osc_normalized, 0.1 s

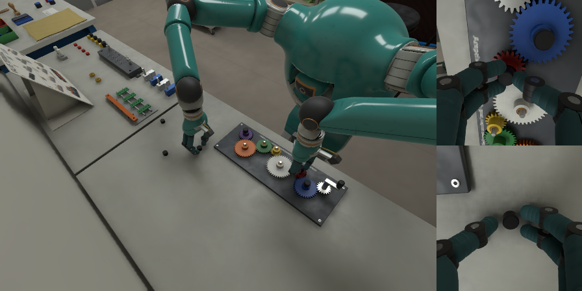R 547 -129 19, 7 1 -100, 99 12 7, 23, tips 0 -21 145, 12 20 146, -12 19 147. L 384 168 52, -8 -1 -100, 99 11 -8, 5, tips 0 11 144, 12 -11 146, -12 -11 146. Base. Camera 747 326 639, -32 -52 -79, -77 62 -10

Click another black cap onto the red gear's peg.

[0.000, 0.000, 0.000, 0.000, 0.000, 0.000, 0.64, 0.000, 0.000, 0.000, 0.000, 0.000, 0.000, 0.000, 0.000, 0.000, -0.001, 0.006, 0.024, 0.000, 0.000, 0.000, 1.00, 0.000, 0.000, 0.000, 0.000, 0.000, 0.000, 0.000, 0.000, 0.000, 0.000, 0.000, 0.000]
